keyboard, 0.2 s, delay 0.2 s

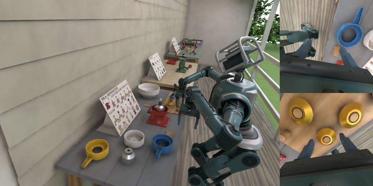R 396 731 1474, 0 100 1, 76 -1 65, 77. L 299 576 886, 0 100 1, -95 -1 33, 85. Base. Camera 1497, 2 40 92, 100 -4 0

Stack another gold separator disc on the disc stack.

R> f2
